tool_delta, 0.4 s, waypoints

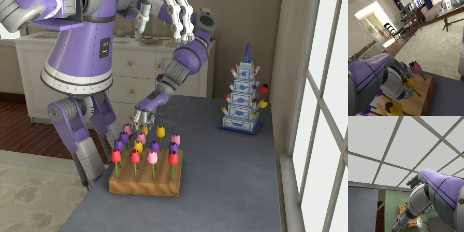R -20 96 594, 0 100 0, 73 0 -68, 96, tips 15 -12 123, 21 106 124, 4 106 125, -13 107 122. L -100 494 1016, -13 99 -11, 73 17 66, 24, tips 15 -26 125, 24 -65 126, 6 -65 126, -10 -40 66. Base. Camera 622, 0 40 92, 100 -1 0

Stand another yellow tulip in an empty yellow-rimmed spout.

L500500496500500500498t500499499i500499500m500501499r500500499 B500500500
